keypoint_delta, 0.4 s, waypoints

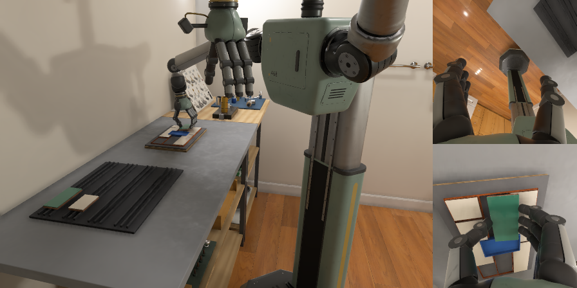R -158 488 1618, 15 99 -4, 96 -16 -25, 45, tips 0 -31 145, 23 31 147, 0 32 146, -23 32 147. L 14 114 690, 0 100 0, -42 0 91, 126, tips 0 76 145, 23 -74 147, 0 -74 147, -23 -74 147. Base. Camera 537, 0 35 94, 100 0 0

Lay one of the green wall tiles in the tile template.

R497507499525498494495498502t500503500i500498500m500498500r500497500 L501500500499500500499500500 B500500500
